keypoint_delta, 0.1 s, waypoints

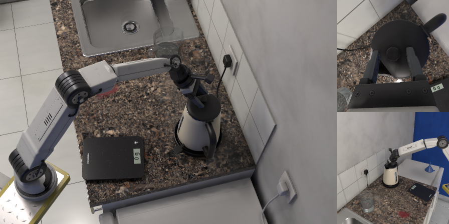R 178 1347 880, 61 77 -18, -28 0 -96, 46. Camera 1591, 4 85 52, 100 -5 0

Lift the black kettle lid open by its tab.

R502503500
